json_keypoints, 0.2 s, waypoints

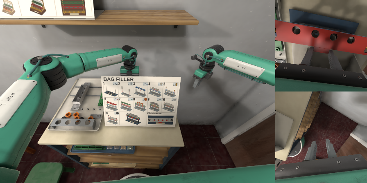R 616 -418 158, 1 0 -100, 53 -85 0, 27. L 691 -6 132, -6 1 -100, -11 -99 0, 43. Base. Camera 137 -9 627, 69 -6 -72, -8 -100 0
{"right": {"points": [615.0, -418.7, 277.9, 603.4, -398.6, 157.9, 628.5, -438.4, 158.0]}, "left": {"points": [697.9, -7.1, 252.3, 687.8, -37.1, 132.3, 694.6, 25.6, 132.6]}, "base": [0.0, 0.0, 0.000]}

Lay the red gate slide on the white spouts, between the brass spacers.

{"right": {"points": [615.2, -418.7, 277.9, 603.6, -398.6, 157.8, 628.6, -438.4, 157.9]}, "left": {"points": [697.5, -7.0, 250.5, 687.9, -32.2, 130.6, 693.6, 20.8, 130.8]}, "base": [0.0, 0.1, 0.000]}
